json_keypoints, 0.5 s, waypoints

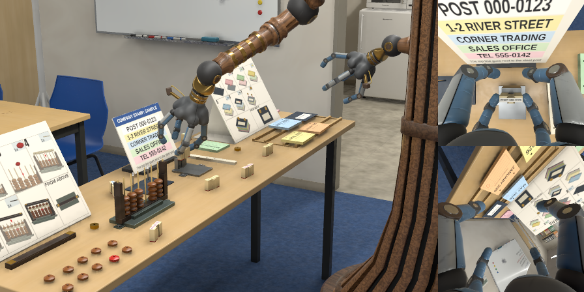R 481 -227 203, 80 11 -59, 57 14 81, 149, tips 0 -84 178, 84 0 179, 0 84 179, -84 0 179. L 615 518 90, 43 14 -89, 77 -57 28, 76, tips 0 47 178, 45 0 178, 2 -49 179, -49 2 179. Base. Camera -1059 2062 772, 66 -69 -29, -72 -69 -1
{"right": {"points": [384.3, -239.7, 272.9, 432.5, -238.3, 134.4, 528.9, -215.1, 270.8], "thumb": [0.0, -84.1, 178.4], "index": [84.2, 0.0, 179.3], "middle": [0.0, 84.1, 179.3], "ring": [-84.1, 0.0, 179.3]}, "left": {"points": [563.7, 501.2, 197.4, 652.2, 490.9, 103.8, 577.9, 545.3, 76.7], "thumb": [0.0, 46.7, 177.8], "index": [45.2, 0.0, 177.6], "middle": [1.9, -48.9, 178.7], "ring": [-48.6, 2.4, 178.6]}, "base": [0.0, 0.0, 0.000]}

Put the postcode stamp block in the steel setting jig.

{"right": {"points": [384.2, -239.7, 273.0, 432.1, -238.3, 134.1, 529.0, -215.1, 271.2], "thumb": [0.0, -84.2, 178.4], "index": [84.6, 0.0, 179.3], "middle": [0.0, 84.5, 179.3], "ring": [-84.5, 0.0, 179.3]}, "left": {"points": [563.9, 501.3, 193.6, 651.0, 492.0, 99.5, 579.6, 544.3, 73.5], "thumb": [0.0, 46.4, 177.7], "index": [45.0, 0.0, 177.6], "middle": [-0.1, -45.3, 177.9], "ring": [-45.3, -0.2, 177.9]}}
